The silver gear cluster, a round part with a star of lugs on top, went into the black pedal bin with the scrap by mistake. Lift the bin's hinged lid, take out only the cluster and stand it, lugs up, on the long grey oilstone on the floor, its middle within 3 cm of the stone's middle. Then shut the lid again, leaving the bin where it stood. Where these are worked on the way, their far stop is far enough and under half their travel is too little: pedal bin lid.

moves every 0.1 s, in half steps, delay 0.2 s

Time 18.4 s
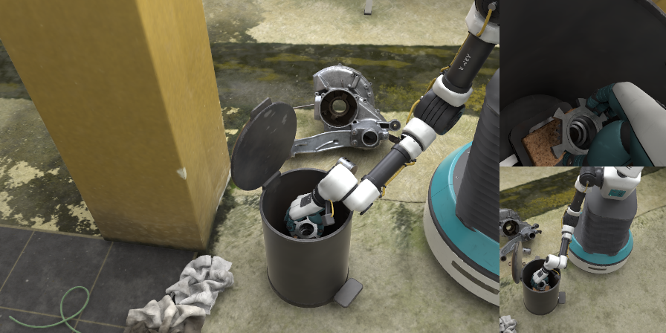C548 R514809461513599498403513519051t516514624i520580625m504579625r487586622l472577610e600734495

R503376503t500536490i500481497m500489498
R505366504500502500500
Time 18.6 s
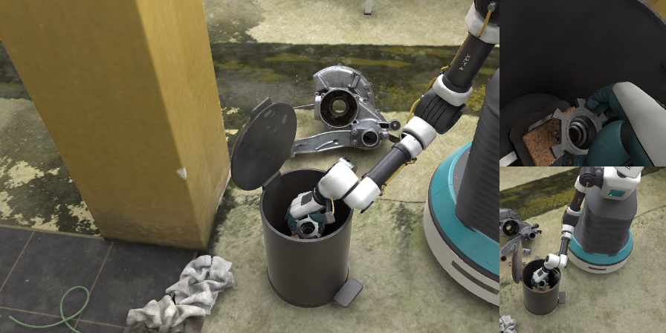C548 R514805461513599498403513519051t516514624i520580625m504579625r487585622l472577610e600734498

R505364504
R507366504500502500500
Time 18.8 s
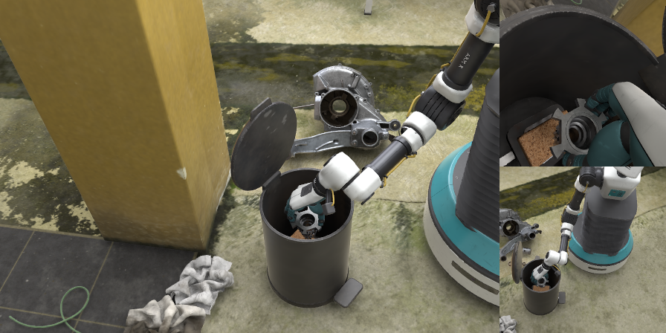C548 R514793461513599497403513520051t516514624i521580625m504579625r487585622l472577610e601734502

R509366507
R519370515500502500500
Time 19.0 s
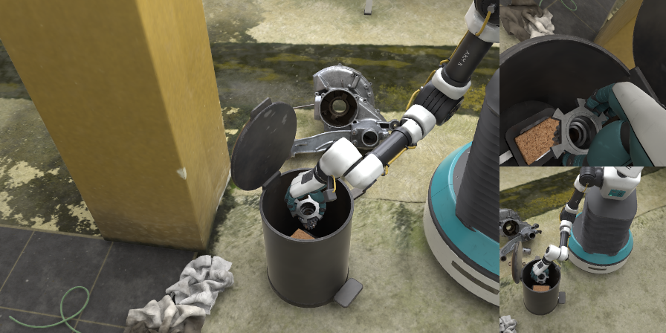C548 R515779462513599497403513520051t516514624i521580625m504579625r487585622l472577610e599733505

R532382526501504502500
R552406543503504505500
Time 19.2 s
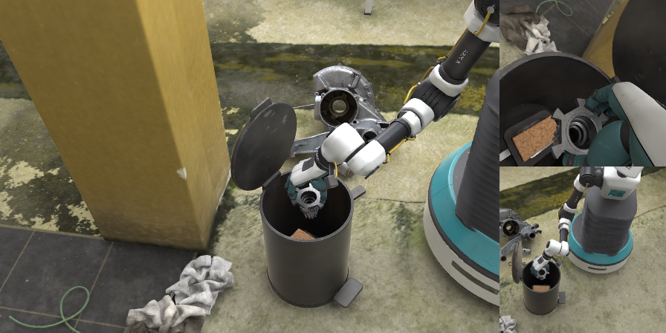C548 R516770462513599497403513521051t516514624i521580625m504579625r487585622l472577610e597732509

R570432556502506507500t499535490
R586462571502506507500
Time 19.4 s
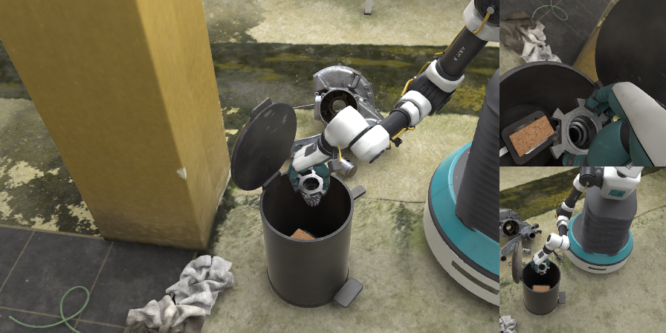C548 R519760465512599497403512522051t516514624i521580625m504579625r487585622l472577610e597730514

R595484578502506509500
R596500580502504509500
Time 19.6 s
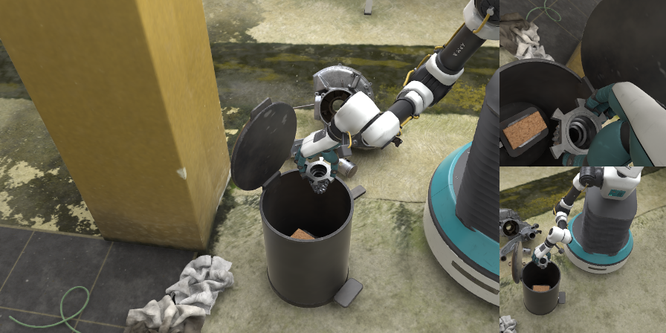C548 R526755471509600498403510524051t516514624i521580625m504579625r487586622l472577610e601727524

R593510584502506509500
R581528584502506507500
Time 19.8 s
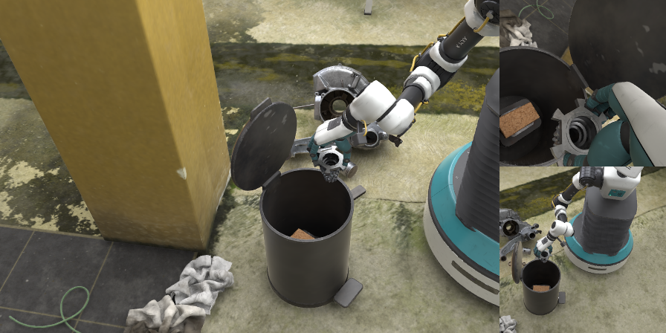C548 R535754478506600498404506526051t515514624i521580625m504579625r487586622l472577610e608722537

R563550588501506502500
R535572582500504500500
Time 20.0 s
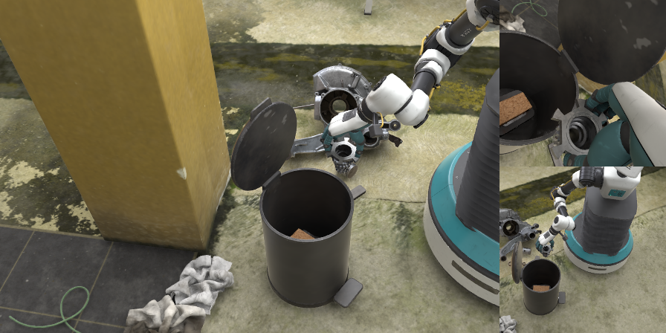C548 R543756486503600499404504528051t515514624i521580625m504579625r487586622l472577610e614713548

R512586578499504496500
R493596571499504496500
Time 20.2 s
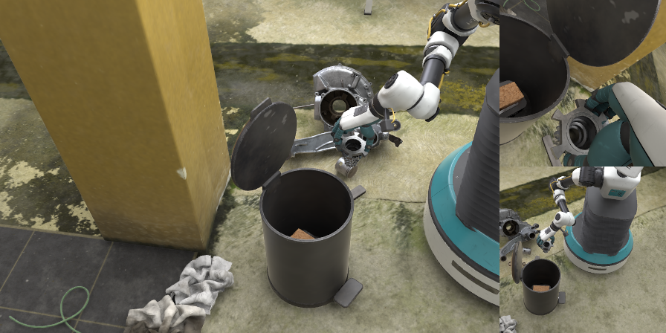C548 R549764496503600499404503529051t515514624i521580625m504579625r487586622l472577610e615703557

R484598566500504494500
R482598566500504494500
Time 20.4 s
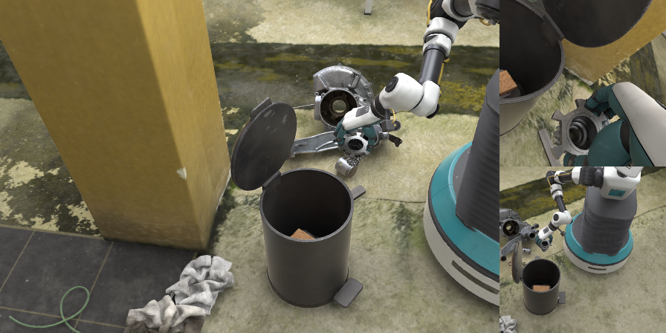C548 R549771501504600499405504530051t515514624i521580625m504579625r487586622l472577610e614699560

R482598564498504493500
R485600560497504495500
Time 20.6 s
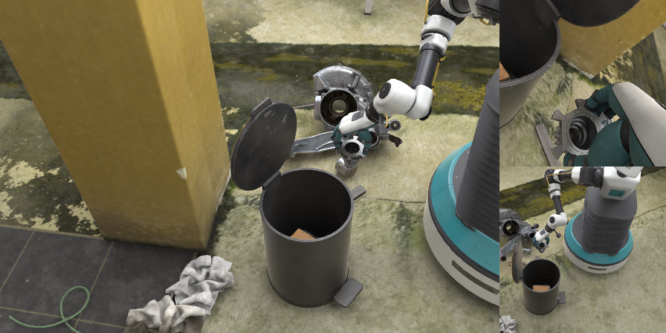C548 R547781507506600498405506532051t515514624i521580625m504579625r487586622l472577610e615700559

R488602557499504496500
R494606550
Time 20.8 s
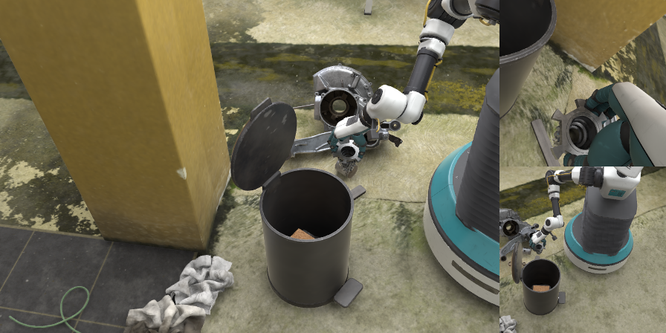C548 R546791513509600497406509533051t515514624i521580625m504579625r487586622l472577610e616703557

R499606543501502498500
R505608535500502500500
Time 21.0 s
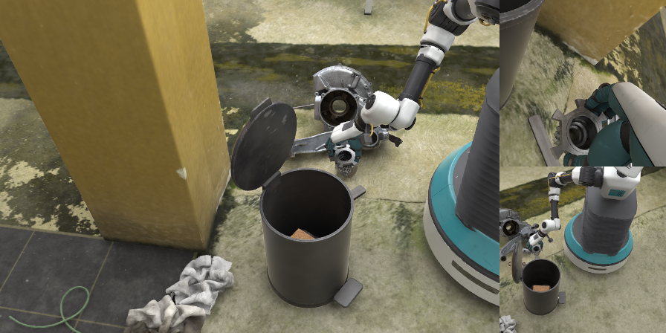C548 R545804520510599497407511534051t515514624i521580625m504579625r487586622l472577610e618708553

R509600527
R511580520499502502500
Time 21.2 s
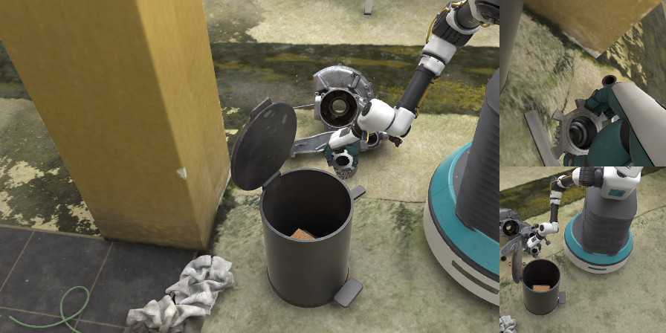C548 R545812523511599497407512534051t515514624i521580625m504579625r487586622l472577610e620715547

R509556513
R504526507
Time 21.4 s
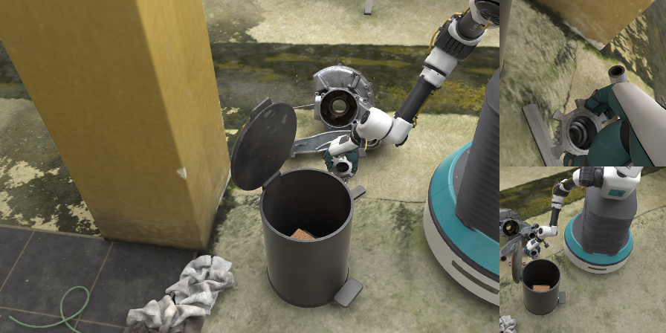C548 R546825525511599496407511535051t515514624i521580625m504579625r487586622l472577610e620720541

R501506502
hold
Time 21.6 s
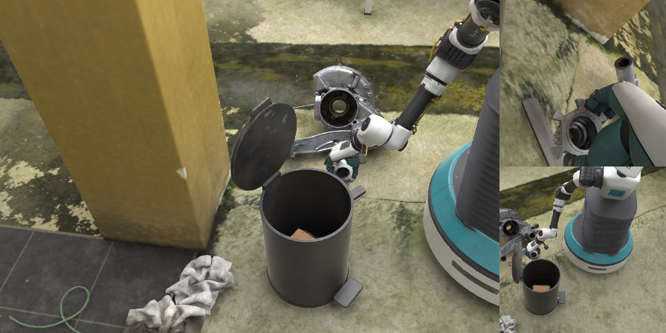C548 R547829526510599496407511535051t515514624i521580625m504579625r487586622l472577610e620722538

hold
hold
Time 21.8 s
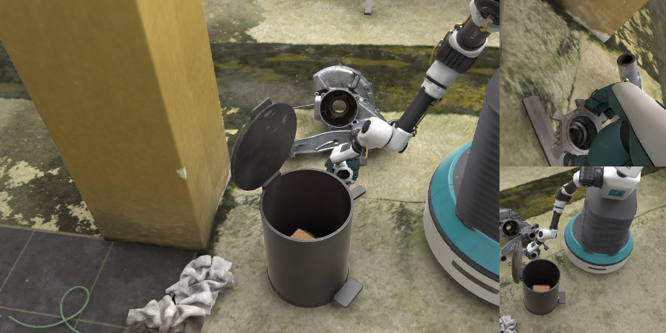C548 R546829526510599496407511535051t515514624i521580625m504579625r487586622l472577610e619722538

R500508500499500502500
R500524500497500503500
R500538500495502505500
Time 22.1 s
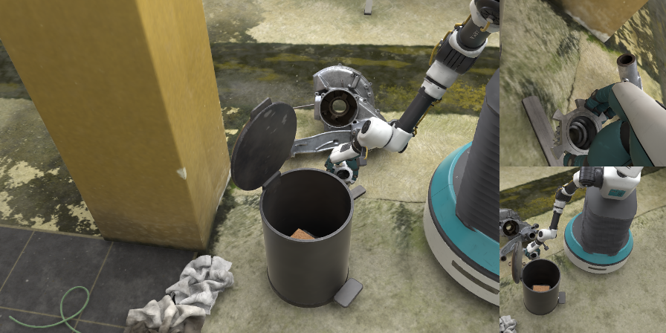C548 R546829526510599496407511535051t515514624i521580625m504579625r487586622l472577610e619722537

R500540500494502507500
R500536500494500507500
